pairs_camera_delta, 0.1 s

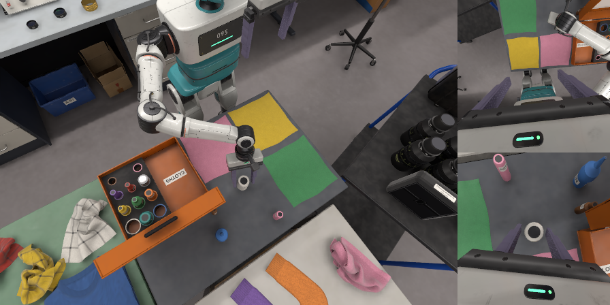R 61 121 976, 3 67 74, -98 18 -13, 66. L 104 -321 692, -5 39 92, -81 52 -26, 128. Base. Camera 1849, 5 -38 -92

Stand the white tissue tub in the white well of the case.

R: position x=+0 y=+0 z=+0 rotation rx=+0.0 ry=+0.1 rz=+0.0 grip=-4 | base forward=+0 left=+0 turn_left=+0.0
